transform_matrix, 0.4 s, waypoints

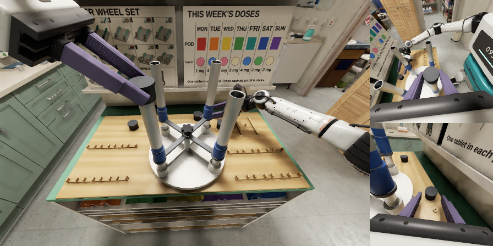R 665 -137 62, 40 72 -57, 87 -49 0, 64. L 377 64 368, 1 -72 -70, -100 -1 0, 48. Base. Head -3 44. Camera 152 -4 492, 72 -3 -69, -5 -100 0
right matrix: 0.277 0.873 0.402 0.665 0.498 -0.488 0.717 -0.137 0.822 0.002 -0.570 0.062; gripper: 0.064
left matrix: 0.009 -1.000 0.006 0.377 -0.697 -0.010 -0.717 0.064 0.717 0.002 -0.697 0.368; gripper: 0.048
base: 0.000 0.000 0.000
head: -0.048 0.766

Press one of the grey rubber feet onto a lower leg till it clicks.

right matrix: 0.271 0.876 0.398 0.665 0.492 -0.482 0.725 -0.138 0.827 -0.001 -0.562 0.062
left matrix: 0.010 -1.000 0.006 0.377 -0.692 -0.011 -0.722 0.063 0.722 0.003 -0.692 0.350; gripper: 0.038
head: -0.050 0.763
